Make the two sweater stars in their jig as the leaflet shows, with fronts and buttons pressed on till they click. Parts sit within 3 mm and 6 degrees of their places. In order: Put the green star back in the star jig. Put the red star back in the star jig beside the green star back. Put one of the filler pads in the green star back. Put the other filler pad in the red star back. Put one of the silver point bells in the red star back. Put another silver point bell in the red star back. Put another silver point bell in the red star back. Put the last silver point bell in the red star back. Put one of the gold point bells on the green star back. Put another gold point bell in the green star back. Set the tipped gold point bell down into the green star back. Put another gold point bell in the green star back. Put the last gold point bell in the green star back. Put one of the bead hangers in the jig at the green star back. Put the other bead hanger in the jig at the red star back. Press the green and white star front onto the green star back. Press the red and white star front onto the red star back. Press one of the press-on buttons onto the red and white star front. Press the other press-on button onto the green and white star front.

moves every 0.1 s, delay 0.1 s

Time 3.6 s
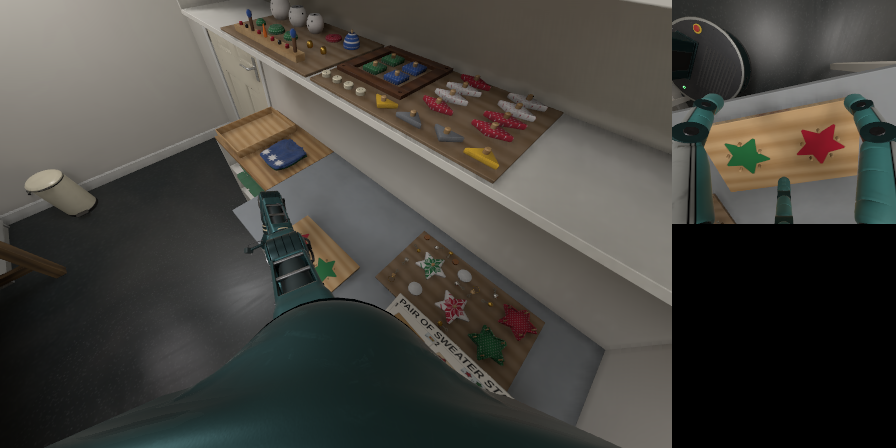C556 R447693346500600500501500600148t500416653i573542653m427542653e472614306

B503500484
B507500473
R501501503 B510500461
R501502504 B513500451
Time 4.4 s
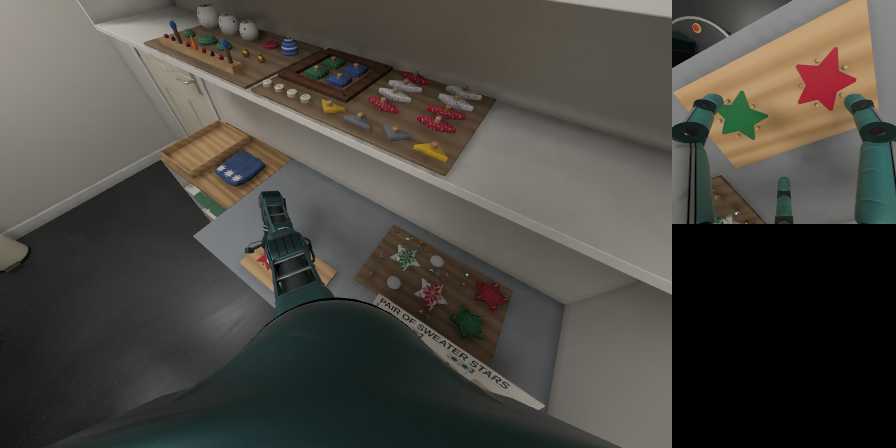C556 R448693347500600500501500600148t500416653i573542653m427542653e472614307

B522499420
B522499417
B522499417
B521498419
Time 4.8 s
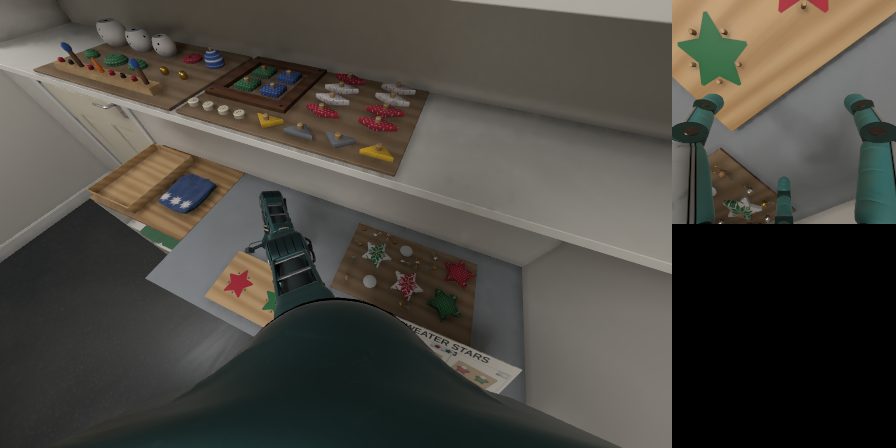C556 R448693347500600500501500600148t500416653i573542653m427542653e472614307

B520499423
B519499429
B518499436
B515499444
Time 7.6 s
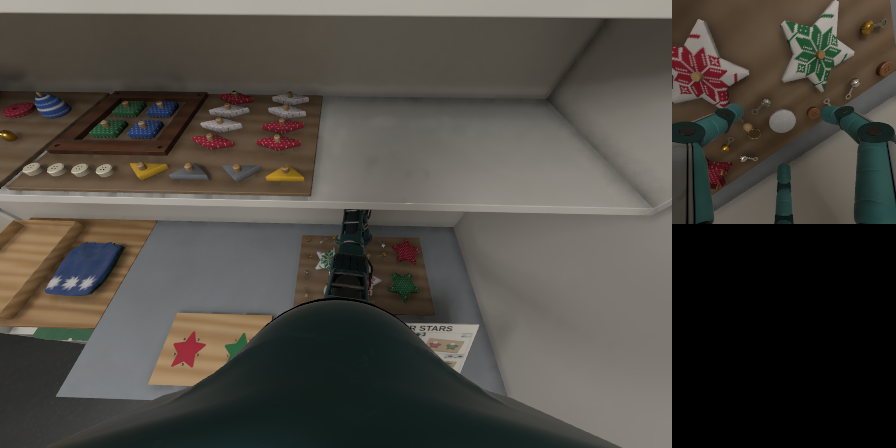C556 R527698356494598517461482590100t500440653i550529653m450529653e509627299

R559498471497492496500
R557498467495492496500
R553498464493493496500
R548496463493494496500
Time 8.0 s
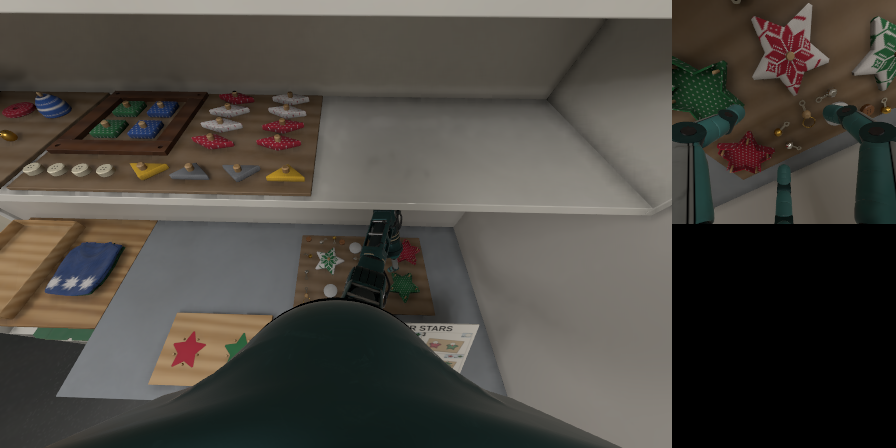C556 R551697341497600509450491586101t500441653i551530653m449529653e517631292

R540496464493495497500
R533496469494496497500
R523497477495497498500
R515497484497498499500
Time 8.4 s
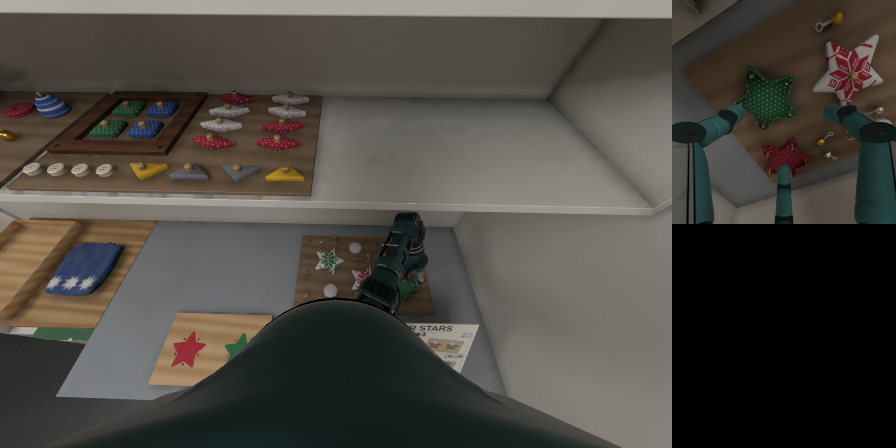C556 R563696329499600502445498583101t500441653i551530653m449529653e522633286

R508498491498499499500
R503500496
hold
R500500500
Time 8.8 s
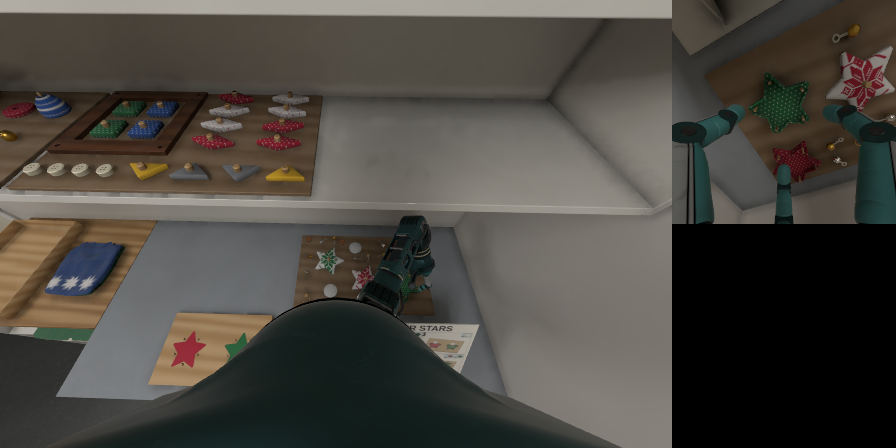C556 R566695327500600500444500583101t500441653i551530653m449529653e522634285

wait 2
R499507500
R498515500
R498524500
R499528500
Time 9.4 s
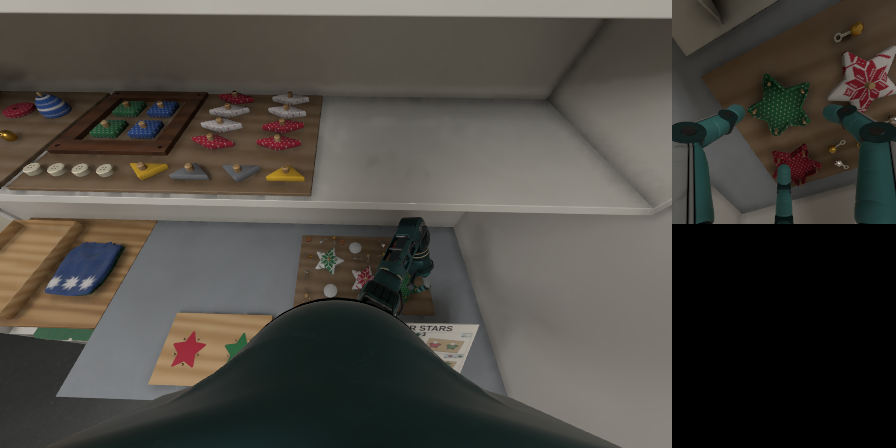C556 R565701327500600500444500583101t500441653i551530653m449529653e522633285

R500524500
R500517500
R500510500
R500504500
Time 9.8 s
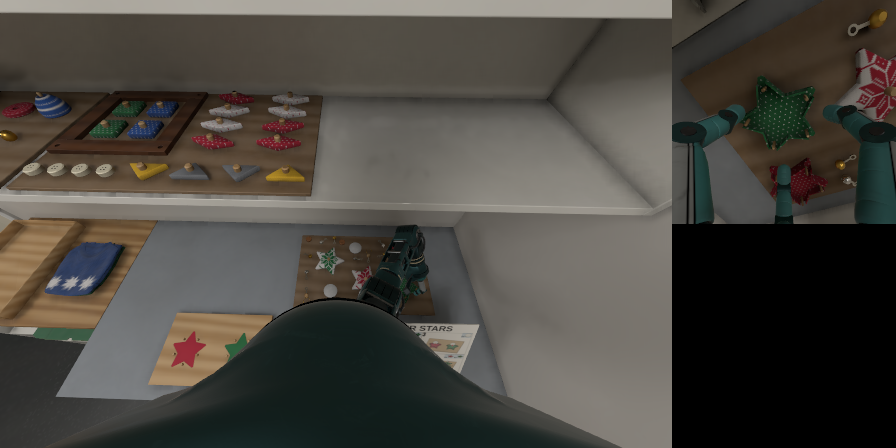C556 R565709326500600500444500583101t500441653i551530653m449529653e523632287

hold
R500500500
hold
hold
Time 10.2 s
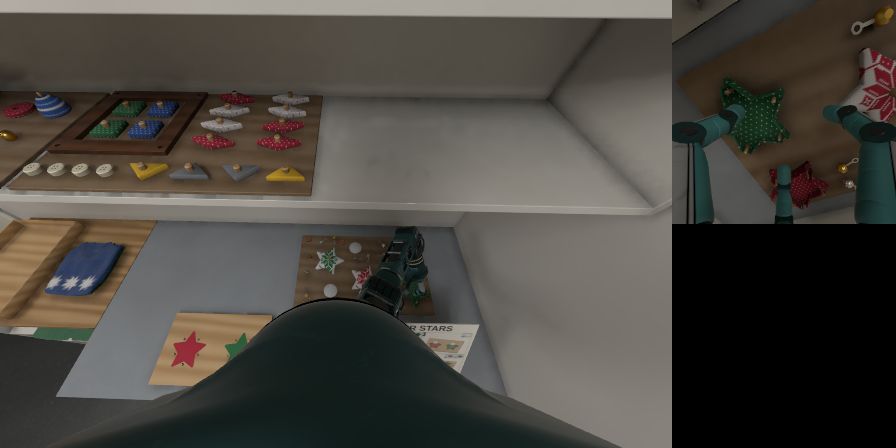C556 R565709327500600500444500583101t500441653i551530653m449529653e523632287

hold
R505498497
R511497495500499500500
R515498493
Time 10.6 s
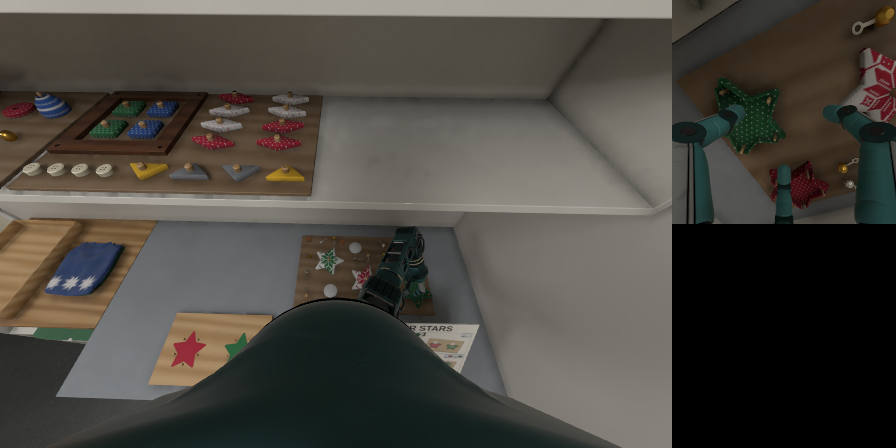C556 R567709326500600500444500583101t500441653i551530653m449529653e524632286

R515499493
R514500493
R512501495500499500500
R508502497
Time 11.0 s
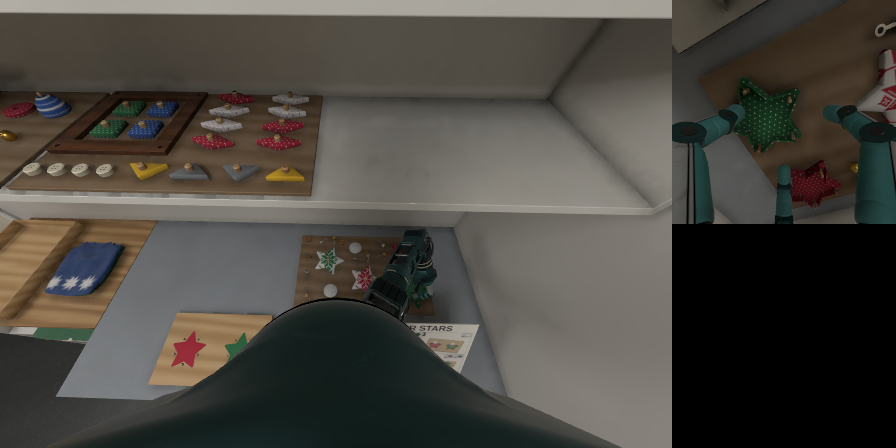C556 R573709323500600500443500582101t500441653i551530653m449529653e527631286

R503502498
R501501499
hold
hold
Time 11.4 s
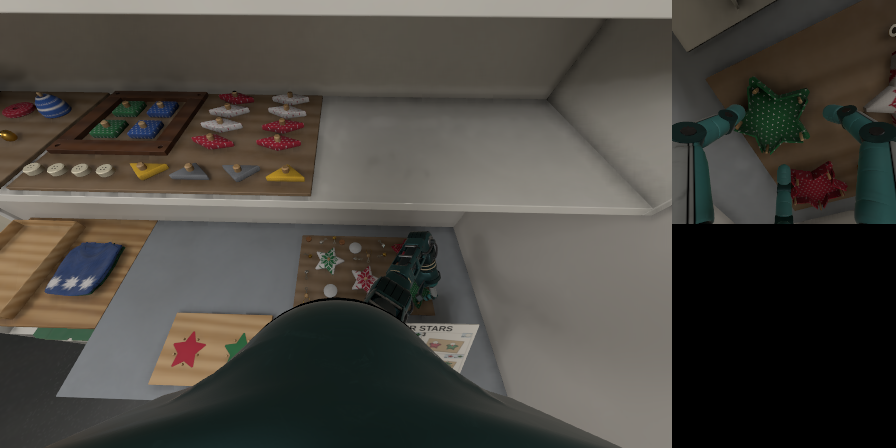C556 R574709322500600500443500582101t500441653i551530653m449529653e528631286

R501500500
R503500499
R504499498
R503499498
R503500498
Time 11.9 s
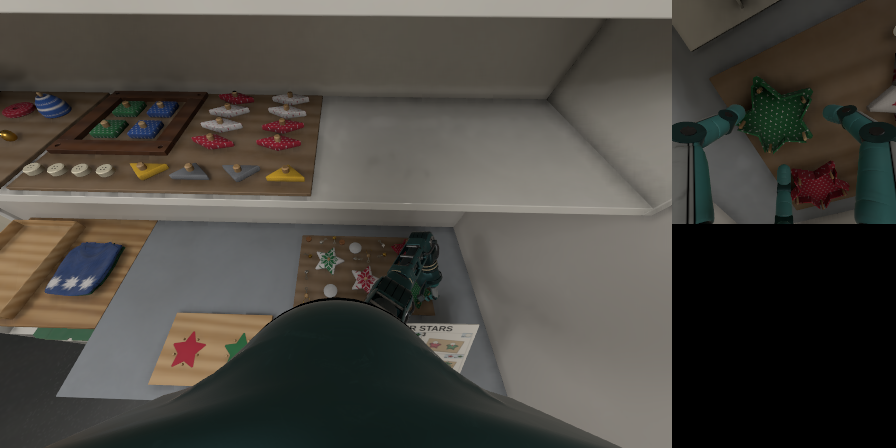C556 R575709322500600500443500582101t500441653i551530653m449529653e528630286

R503501499
hold
hold
R500500500
hold
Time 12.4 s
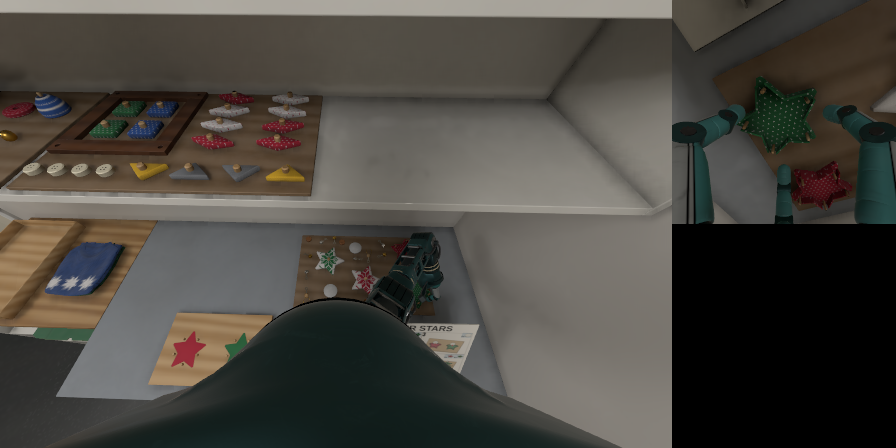C556 R576710321500600500443500582101t500441653i551530653m449529653e529630286

hold
R500507500
R500513500
R500514501500501500500
R500511501
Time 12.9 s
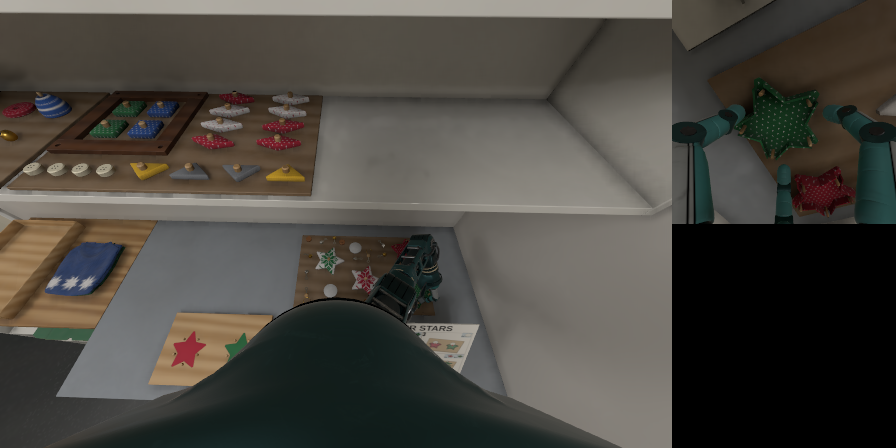C556 R576714321500600500443500582101t500441653i551530653m449529653e531628288

R500507501
R499505500
hold
hold
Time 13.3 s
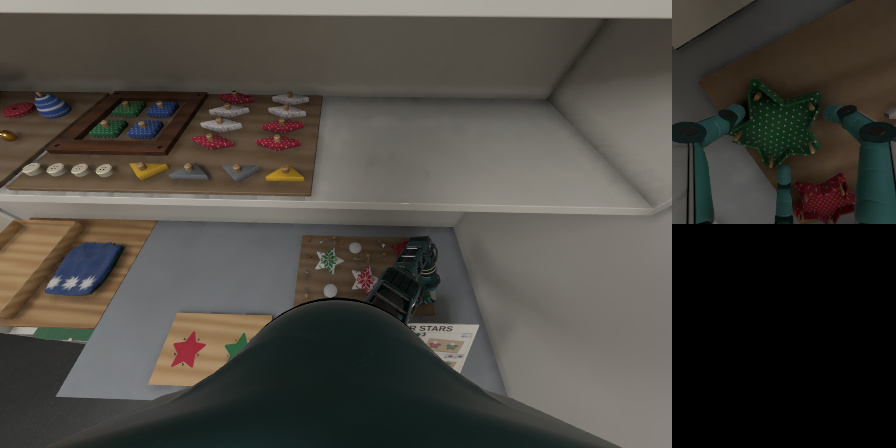C556 R576716322500600500444500583101t500441653i551530653m449529653e532626290

hold
Rt500506500i496498500m504498500
hold
Ri496498500m504498500
Rt500502500i496498500m504498500
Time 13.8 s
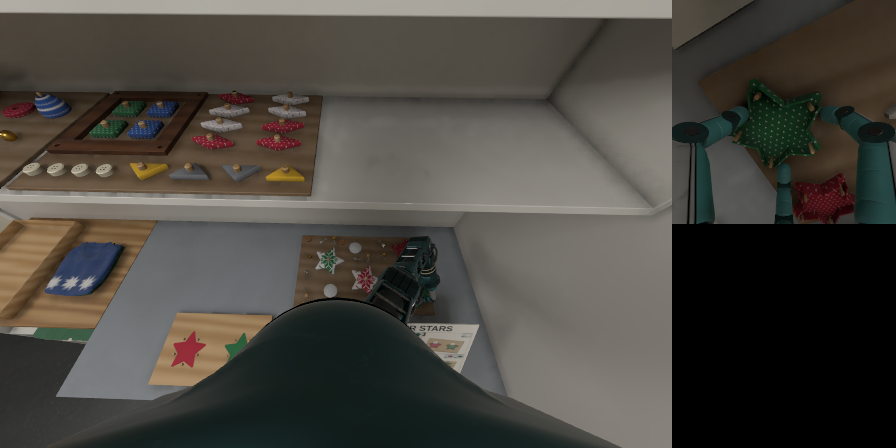C556 R576716321500600500444500583092t500446653i548528653m453527653e532626290

Rt500502500i496498500m504498500
Rt500503500i496498500m504498500
Rt500504500i496498500m504498500
Rt500499500i496498500m500500499
Rt500501500i498499500m502499500
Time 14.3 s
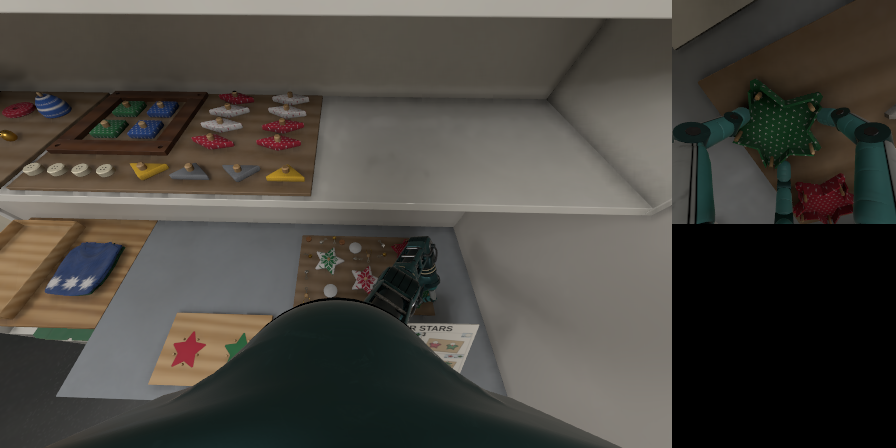C556 R576716321500600500444500583086t500447653i543525653m456525652e532626290

Rt500506499i493496499m508496499
Rt500512498i488493498m513492498
Rt500513498i487492498m514492498
R500499500t500514498m510494498
R500496500t500513499i490494498m507495499
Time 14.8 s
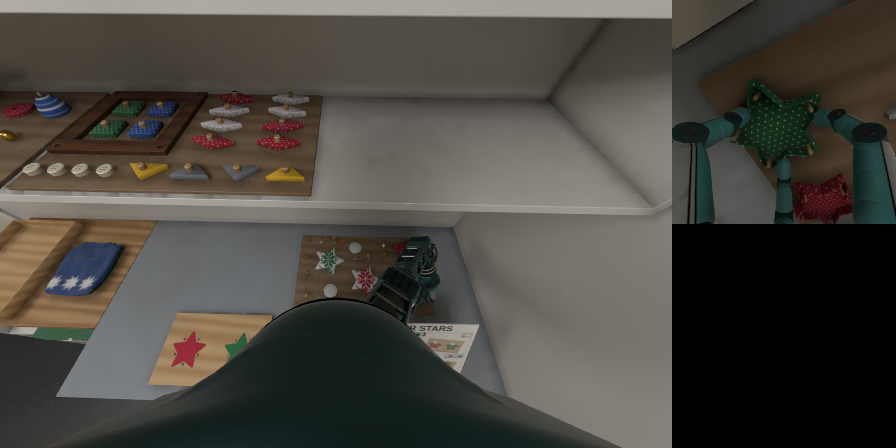C556 R576716321500600500444500583078t500447652i540523652m462522652e532626290

R500493500i493494499m506496499
R500489500i493494499m506495499
R500489500i494494499m505495499
R500491499i494493499m505494499
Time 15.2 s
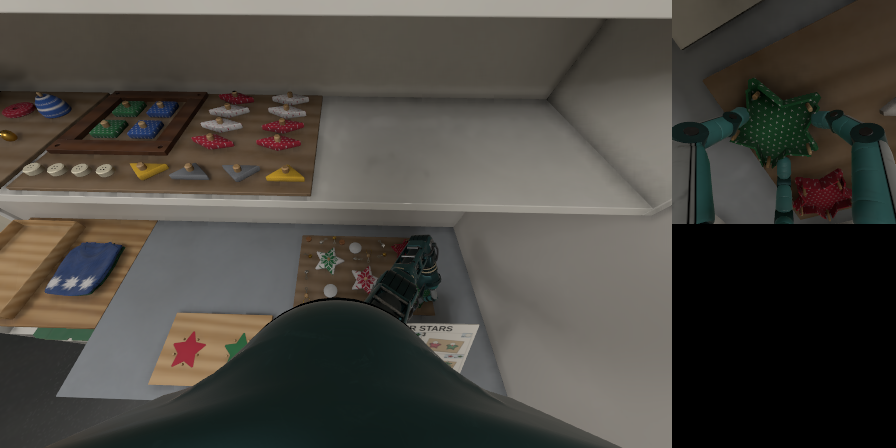C556 R576713322500600500444500583077t500447653i538522652m463522652e530629287

R500494500i495493499m505494499
Ri495493499m505493499
Ri496492499m505493499
Ri496492499m504492499
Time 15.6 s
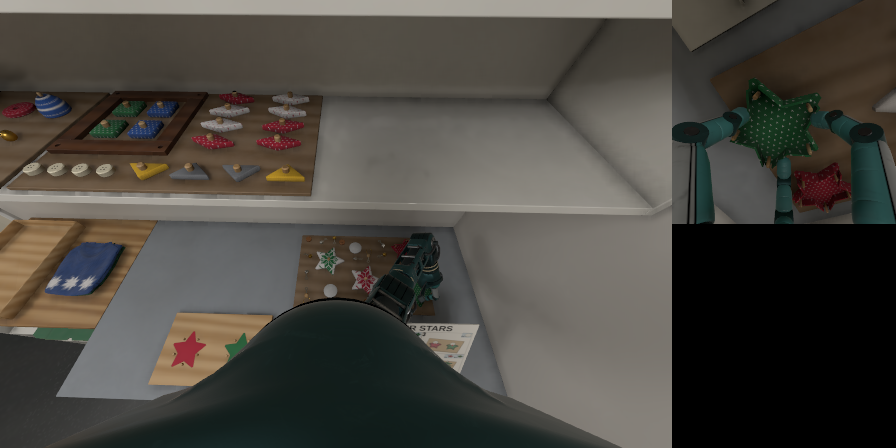C556 R576711322500600500444500583077t500447653i538522652m462522652e530629287

Ri496492498m504492498
R495499503500498500500i497492498m504491498
R488496510499496500500i497492499m504491499
R474493520498492501500i498492499m503491499
R459490530498486501500i499492499m503491499
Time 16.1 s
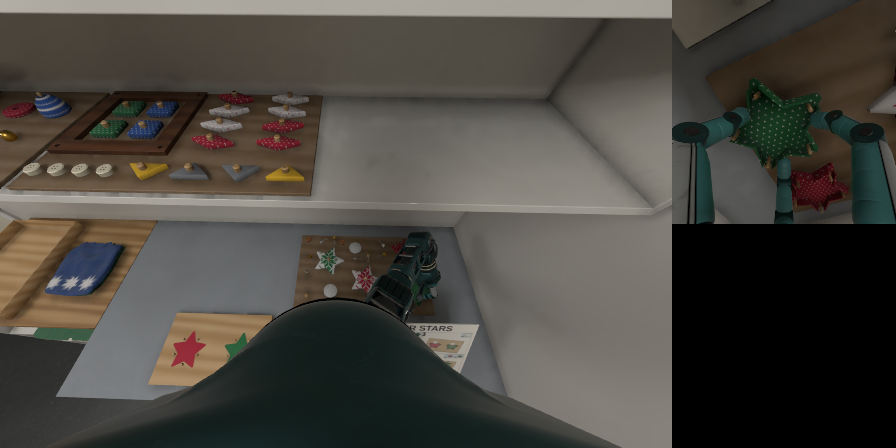C556 R571709326499600499438501579076t500447653i537522652m462522652e526630289

R447491534498479501500i499492499m503491499
R440493534500474500500i499491499m503490499
R437496530501470500500i499491499m502491499
R437499526502467500500i498491499m502491499
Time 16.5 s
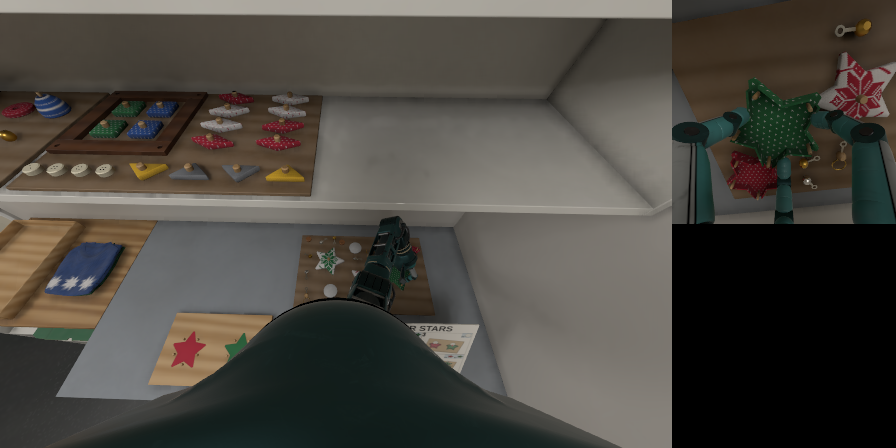C556 R546706340500600497414502551077t500447653i538522652m463522652e512633289

R436501522503466500500i498491499m502491499
R434501517503467501500i498490499m502491499
R433501513502469502500i498490499m502491499
R432500509501472502500t500514498i498490499m502491499
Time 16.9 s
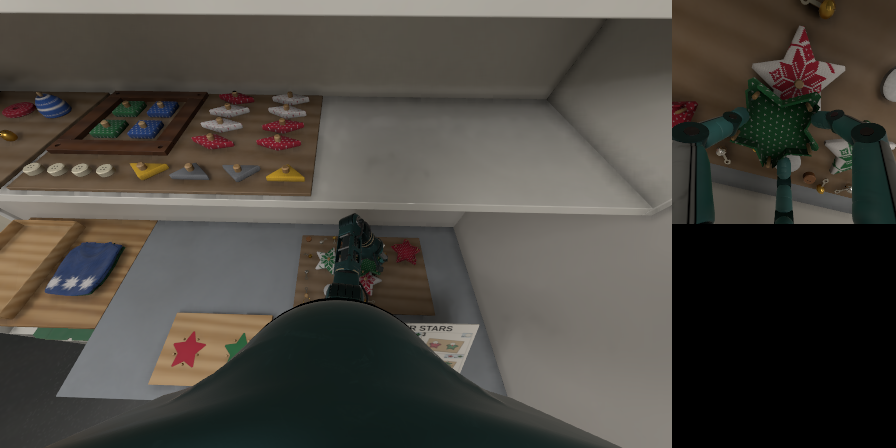C556 R518706348500600501400500505077t500446653i538522652m463522652e499638284

R430499505499475502500i498490499m502491499
R430498501497476502500i498490499m502491499
R431497496497476501500i498490499m502491499
R431498489497474500500i498490499m502491499
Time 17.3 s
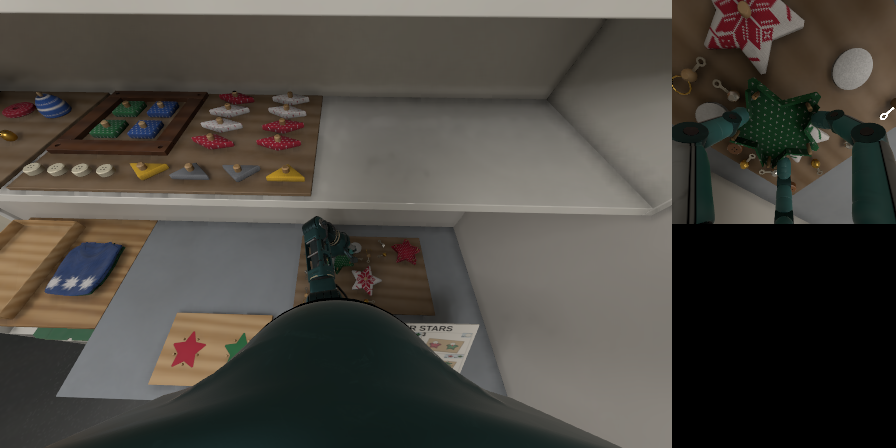C556 R492706349499600498404499472077t500446652i538522652m463522652e488638282

R433499482498471500500i498490499m502491499
R436501475499468500500i498490499m502491499
R441503467500468501500i498490499m501491499
R445505460500468502500i498490499m501491499
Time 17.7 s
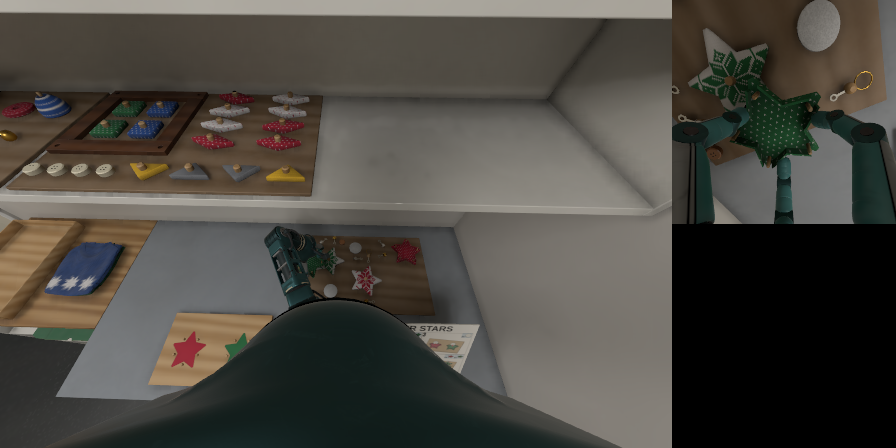C556 R460706339502600496429499429077t500446652i538522652m463522652e481641273

R451507454500469504500i498490499m501491499
R456507448499471505500i498490499m501491499
R460506444498472504500i498490499m501491499
R464504441499471502500i498490499m501491499
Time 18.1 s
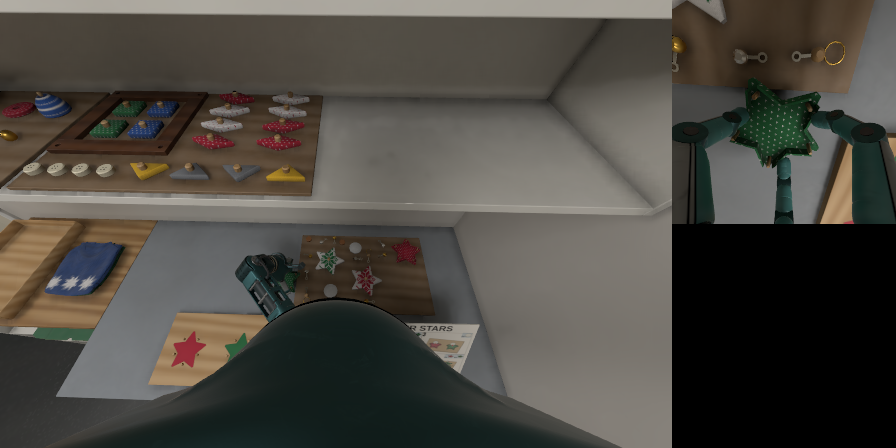C556 R440708317500600495467496406077t500446652i538522652m463522652e483645259

R468502439500469501500i498490499m501491499
R471500438501466500500i498490499m501491499
R473497439502465499500i498490499m501491499
R475495440502466500500i498490499m501491499
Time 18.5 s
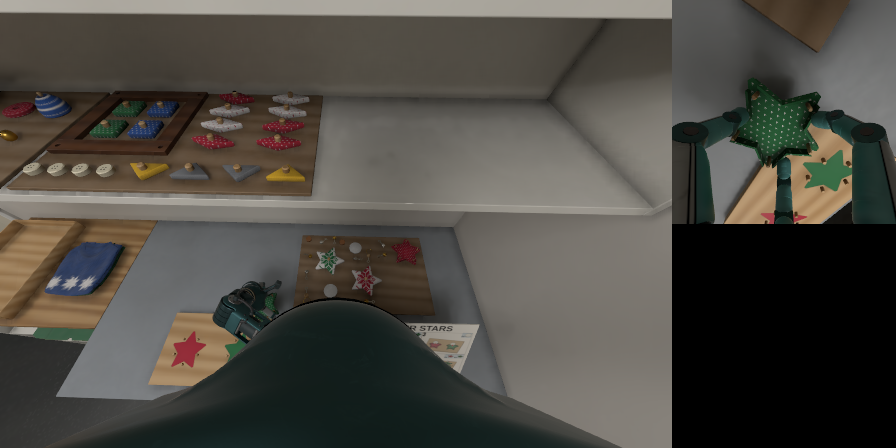C556 R428709294503600498510498400077t500446652i538522652m463522652e489647248

R479494444501470501500i498490499m501491499
R483494451499475502500i498490499m501491499
R488495462498481502500i498490499m501491499
R492496473498487502500i498490499m501491499
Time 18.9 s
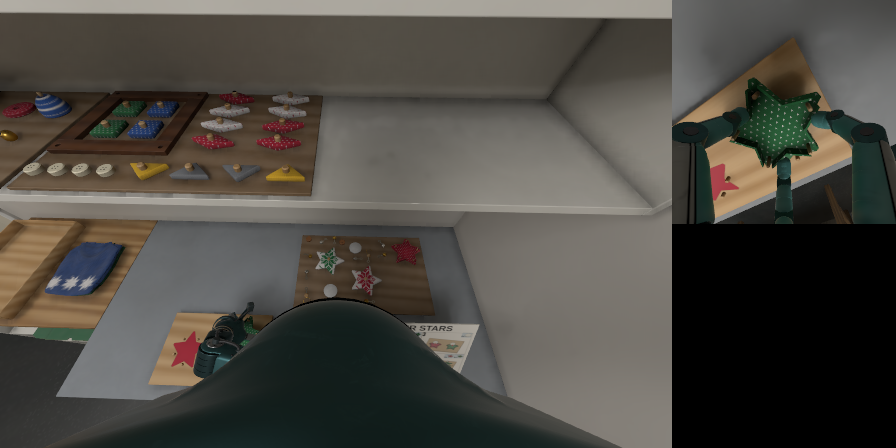C556 R419706270502600501552500415077t500446652i538522652m463522652e493647245

R495497483499493501500i498490499m501491499
R498499492499497501500i498490499m501491499
R499500497i498490499m501491499
Ri498490499m501491499
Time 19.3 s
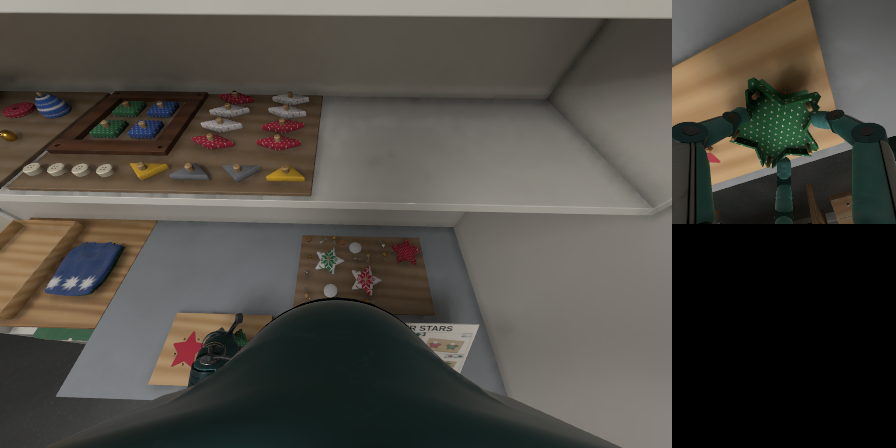C556 R418705265500600500558500418077t500446652i538522652m463522652e494647245

Ri498490499m501491499
Ri498490499m501491499
Ri498490499m501491499
Ri498490499m501491499
Ri498490499m501491499
R500503501i498490499m501491499
R500508501i498490499m501491499
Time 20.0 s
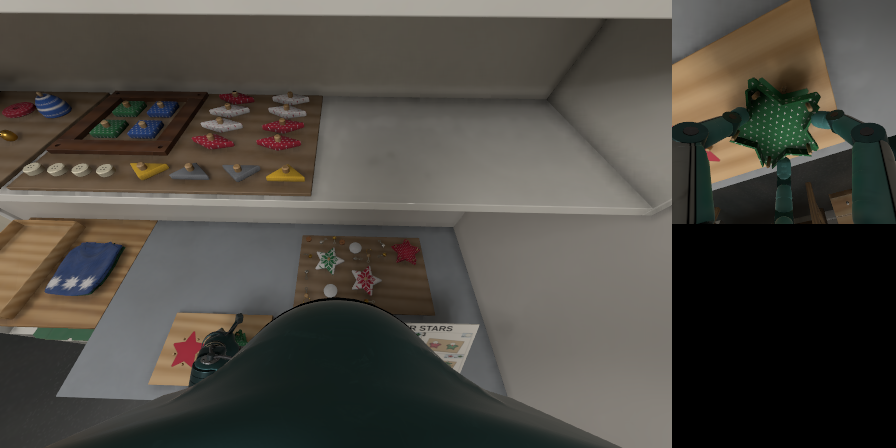C556 R418705265500600500558500418077t500446652i538522652m463522652e494647245

R500512501i498490499m501491499
R500513501i498490499m501491499
R501512501i498490499m501491499
R500510500i498490499m501491499
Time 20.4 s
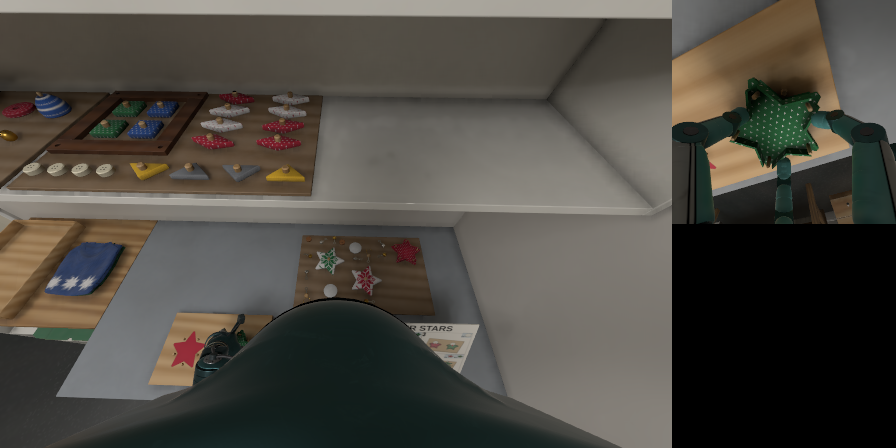C556 R418710266500600500558500418077t500446652i538522652m463522652e493647245

R500508500i498490499m501491499
R500505500i498490499m501491499
R500503500i498490499m501491499
Ri498490499m501491499
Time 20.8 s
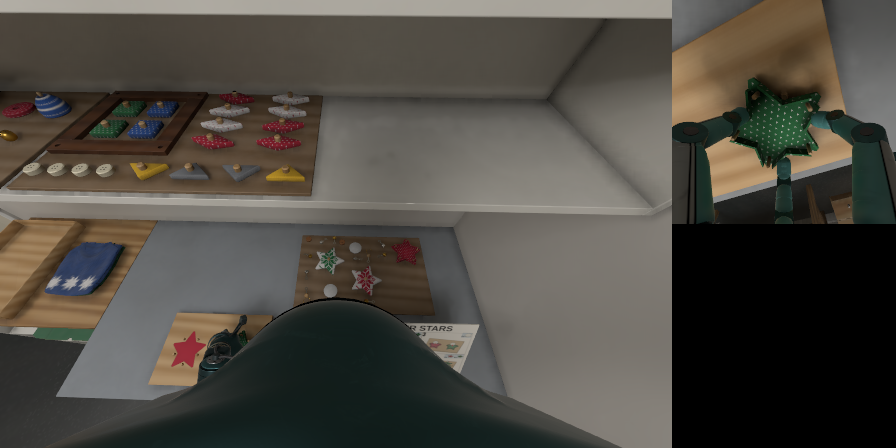C556 R418713266500600500558500418077t500446652i538522652m463522652e493647245

Ri498490499m501491499
Ri498490499m501491499
Ri498490499m501491499
Rt500507500i499495500m501496500
Rt500501500i500500501m500500501
Rt500499500i501500500m499501500
Rt500499500i501501500m498501500
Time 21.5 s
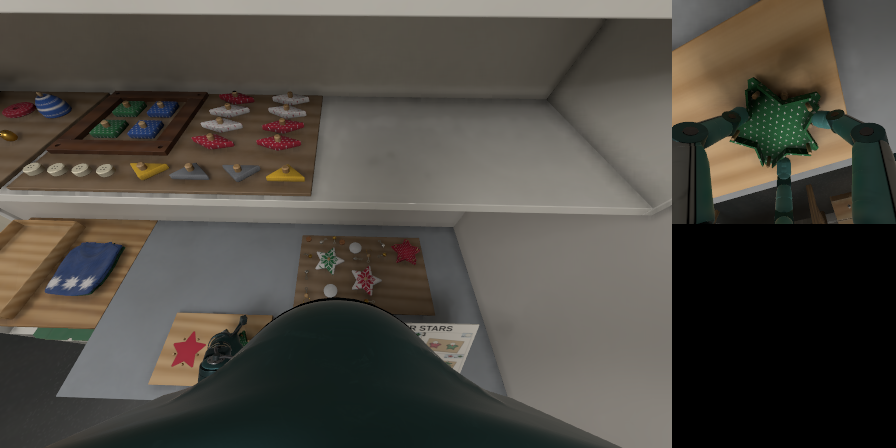C556 R418713266500600500558500418080t500444652i539523652m461522652e493647245

Rt500498500i502501499
Rt500498500i503502500m498501500
Rt500492500i512507500m488507500
Rt500493500m488507500
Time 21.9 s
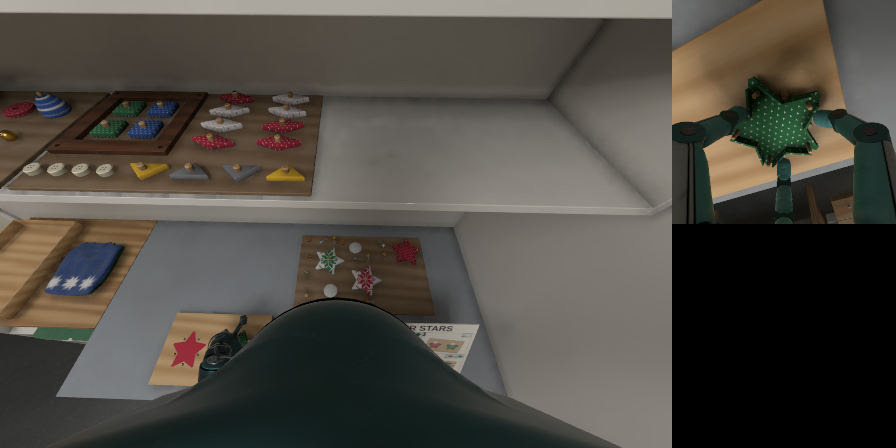C556 R418714266500600500558500418089t500441653i544525652m458524652e493647245

Rt500497500
Rt500502500i503502500
Rt500504500m499501500
hold
R500498500
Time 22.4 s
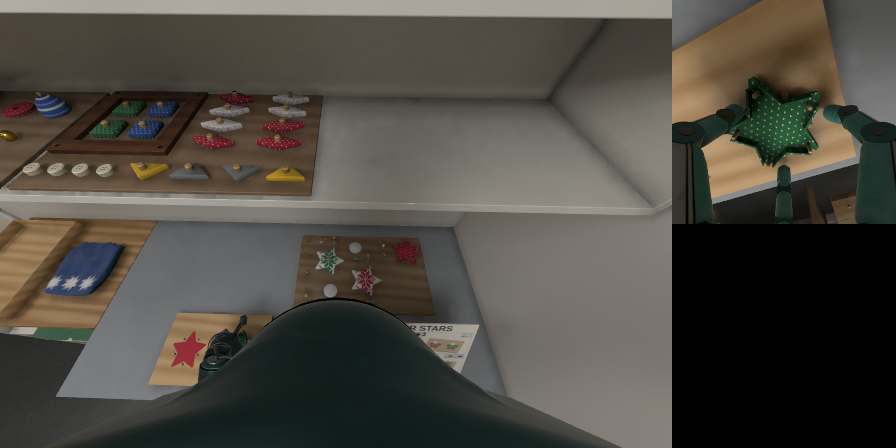C556 R418713266500600500558500418102t500440653i552530652m449530652e493647245

R500494500
R503488507500503500500
R509483519500508500500
R516481535501514500500
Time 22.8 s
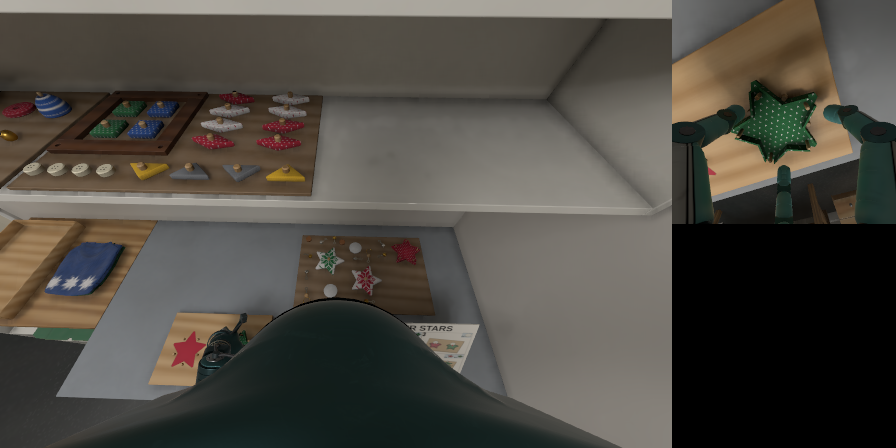C556 R420708272500600500551500414102t500441653i552530652m449530652e494647245

R524482549501520499500
R530486557500524498500
R533491559499526496500
R534496559498525494500
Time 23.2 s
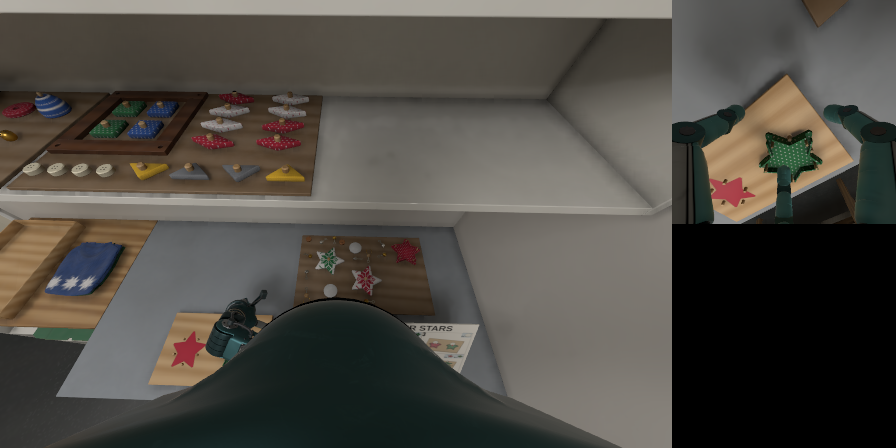C556 R431703292502600499523498403102t500441653i552530652m449530652e493647247

R535499559497524492500
R537500558497523490500
R540501557496522489500
R543500555495520489500
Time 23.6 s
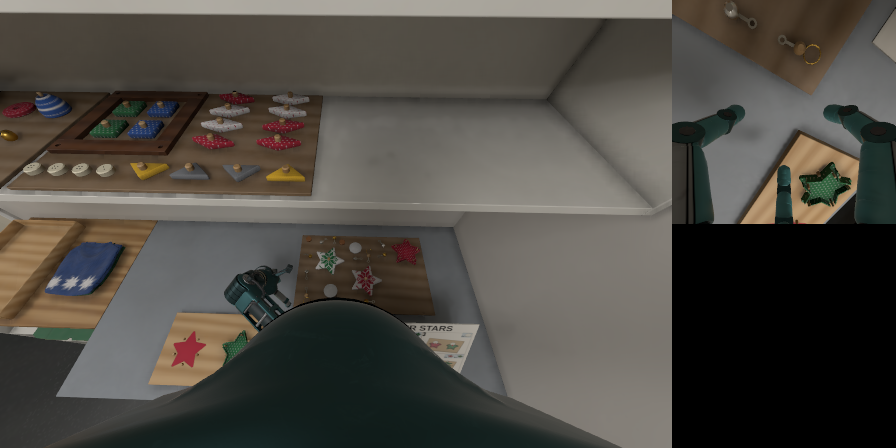C556 R448703316513599490488491401102t500441653i552530652m449530652e485645258

R546498553494518489500
R550497549494517492500
R554497545495516496500
R558498540497515500500
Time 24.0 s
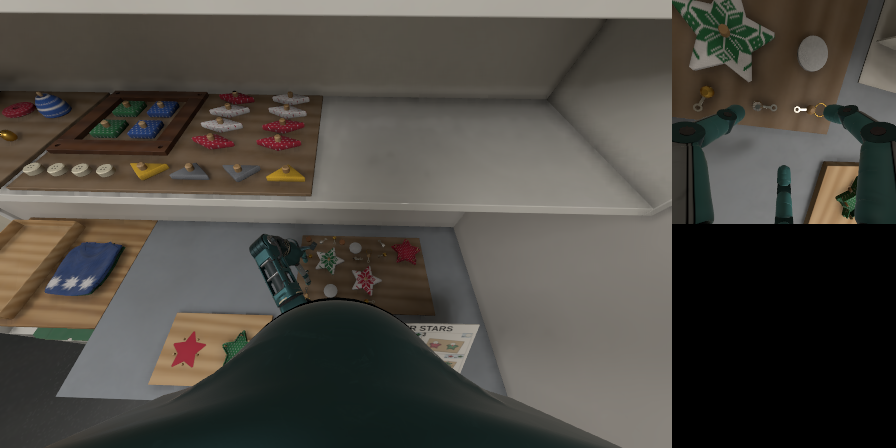C556 R469702337519595476462485409102t500441653i552530652m449530652e482640276

R561499535501514504500
R564499529504512506500
R565498525507510506500
R566497522509509505500
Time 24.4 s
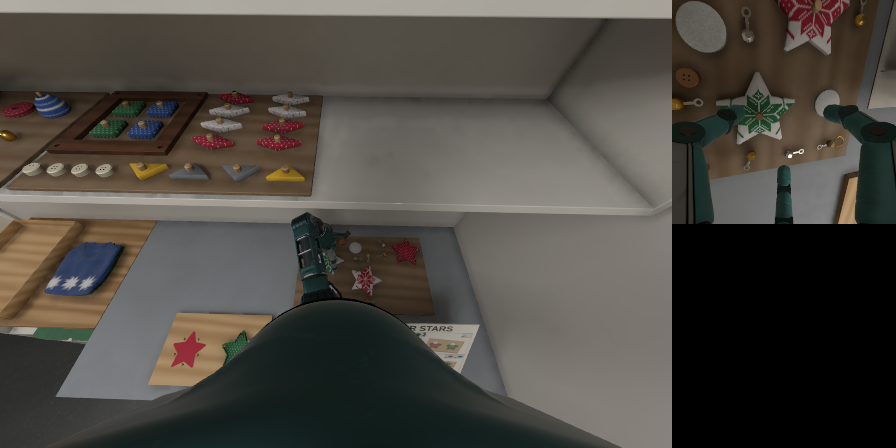C556 R496701350506597477447484417102t500441653i552530652m449530652e492638283

R567496518510508504500
R568495515509507503500
R568494513507506502500
R568493511505506501500
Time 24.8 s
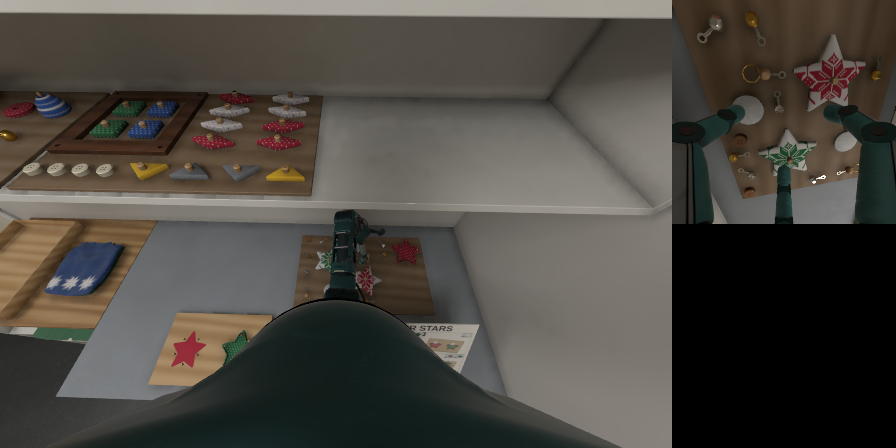C556 R525699357499599489439490422102t500441653i552530652m449530652e505637285

R568494509503506500500
R568493508502506500500
R566492507503505500500
R560491505504504499500
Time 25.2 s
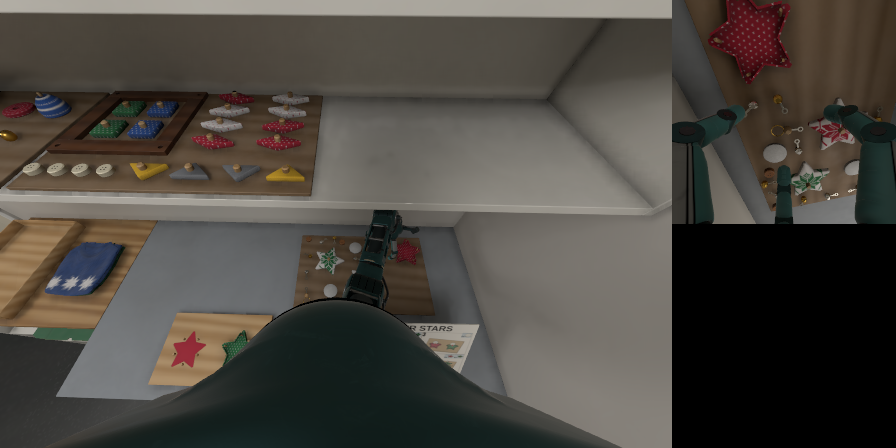C556 R554696360497600493432493427102t500441653i552530652m449530652e518631291

R551491503505503497500
R540493501505502497500
R528495500503501498500
R517496500502501498500
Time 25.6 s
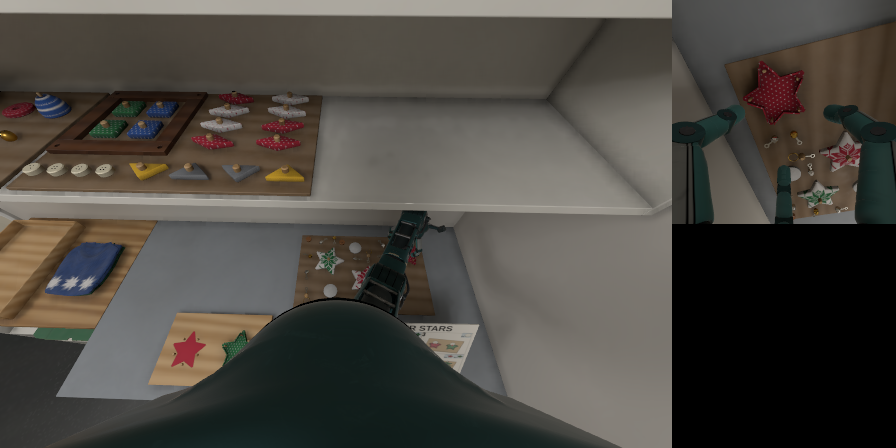C556 R572693361499600499430498429102t500441653i552530652m449530652e527626293

R508498501
R503500500
hold
hold
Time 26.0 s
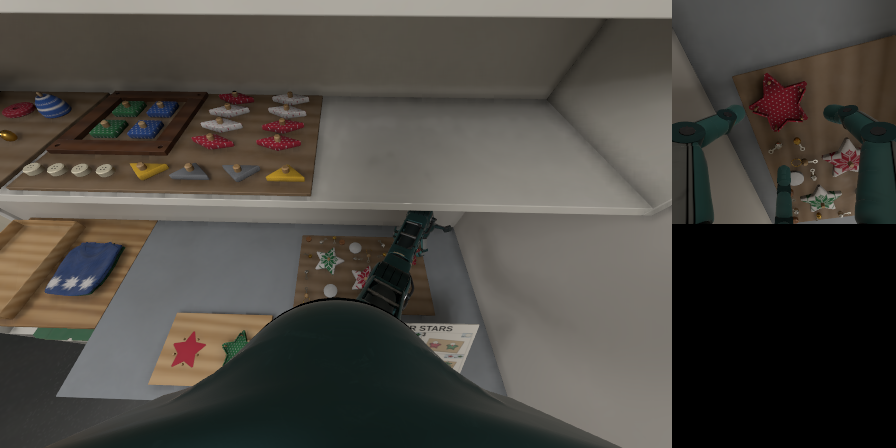C556 R574693361500600500429500429102t500441653i552530652m449530652e528626293

hold
R499502500
R499509500e500509499
R500517500e500518499
R500524500e500523500
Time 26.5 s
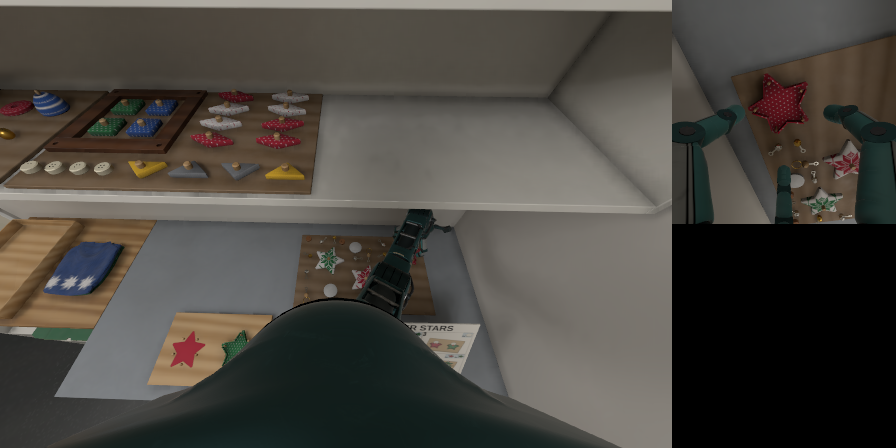C556 R574693361500600500429500429102t500441653i552530652m449530652e528626293

R500526500e501522500
R500525500e500521500
R500521500e500521500
R500514500e500522499
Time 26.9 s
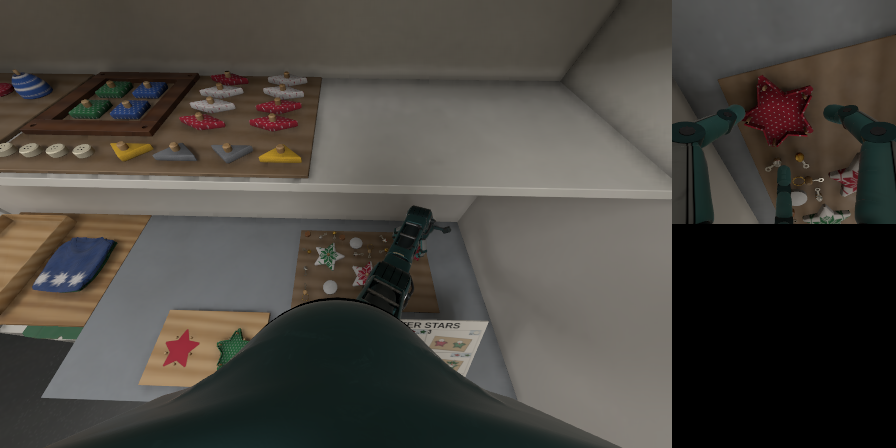C556 R574694361500600500429500429102t500441653i552530652m449530652e528626293

R500506500e500514499
hold
R500500500
hold
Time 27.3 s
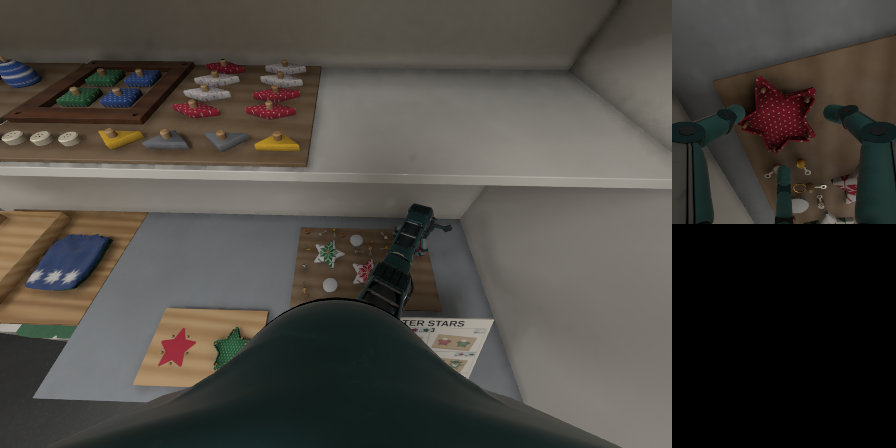C556 R574693361500600500429500429102t500441653i552530652m449530652e528626293

hold
R500507500
R500514500
R500515500
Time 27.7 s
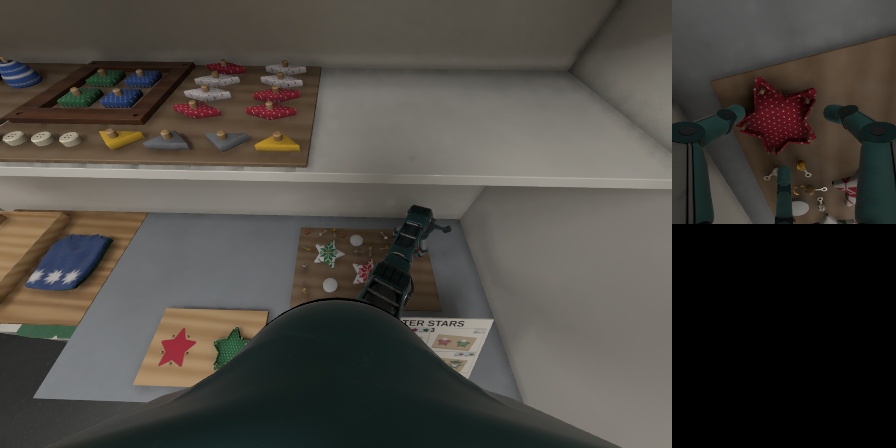C556 R574696361500600500429500429102t500441653i552530652m449530652e528625294

R500512500
R500509500501500501500
R500505500
R500502500
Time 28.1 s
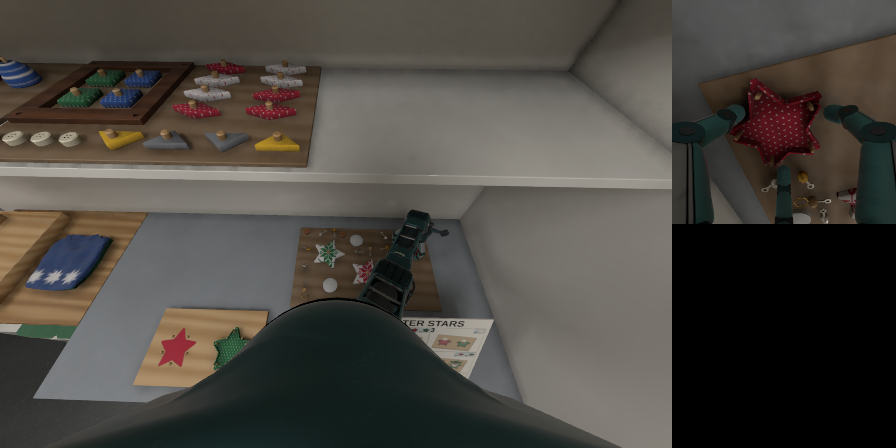C556 R574700361499600500429500429102t500441653i552530652m449530652e529624294

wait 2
Rt500502500i497498500m503498500
Rt500504500i495497500m505497500
Rt500504500
Rt500503500i495497500m505497500
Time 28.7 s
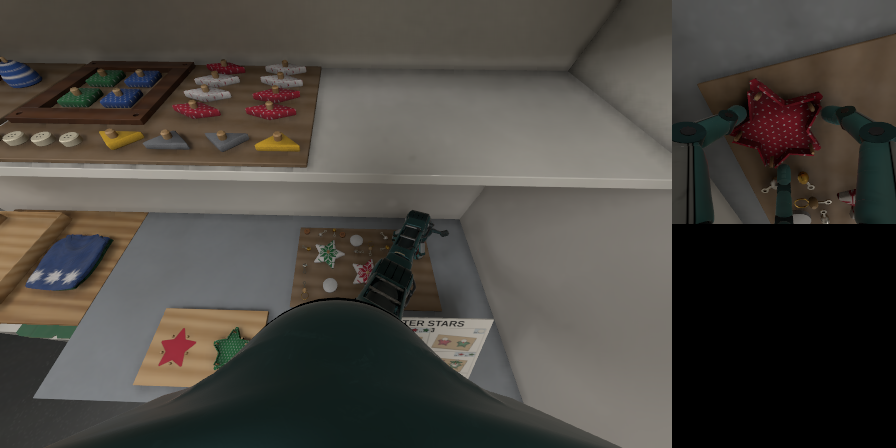C556 R574700361499600500429500429094t500444653i548528652m452527652e529624294

Rt500502500i495497500m505497500
Rt500502500m505497500
Rt500504500i496497500m504497500
Rt500505500i496497500m504498500
